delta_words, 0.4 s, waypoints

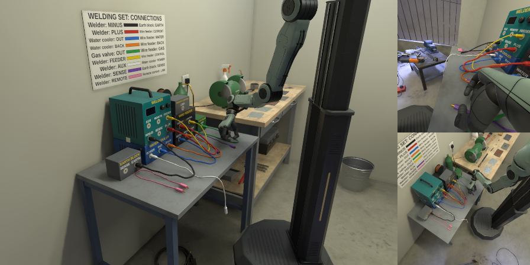R 199 636 1481, 27 90 -35, -78 -1 -62, 13, tips 22 34 129, 23 80 130, 8 52 89, -13 49 79. Base. Camera 1480, 0 37 93, 100 0 0

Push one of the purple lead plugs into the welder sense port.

R down 3 tipaway 0 close 1t500499500i499500500m500500500r500500500 B500500500
